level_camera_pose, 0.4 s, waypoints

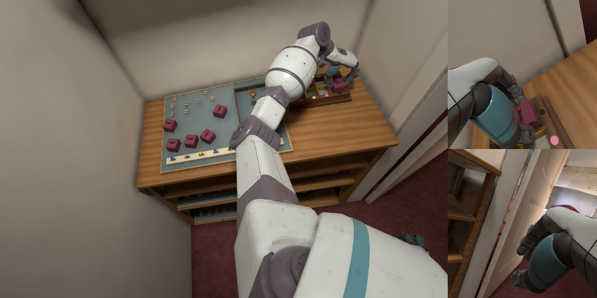R 462 981 150, 18 82 54, 57 -53 62, 30, tips 21 33 154, 30 83 155, 6 83 154. L 350 731 737, 5 100 0, -100 5 -7, 40, tips 21 -27 153, 29 -87 154, 5 -88 154. Base. Camera 1604, -15 83 53, 98 18 0
R616745288518582554557447562030t500500500i500500500m500500500 L588683434505600500400505493040t500500500i500500500m500500500 B500500500

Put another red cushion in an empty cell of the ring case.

L588685434505600500400505493025t501483496i500513497m500506498
